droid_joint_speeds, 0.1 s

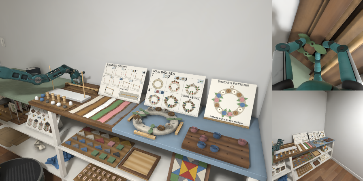R joints -16 55 49 18 -47 159, 744 232 890, 30 17 -94, -80 -49 -34, 48, tips 0 -47 153, 22 13 154, -21 12 154. Torso joints 585. Base. Camera 289 -1561 1535, 50 78 -38, 84 -54 0

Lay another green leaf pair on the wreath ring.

[0.00, 0.00, 0.00, 0.00, 0.00, 0.00, 0.71, 0.000, 0.000, 0.000, 0.000, 0.000, 0.000, 0.018, -0.015, 0.002, 0.000, 0.000, 0.000, 0.00]
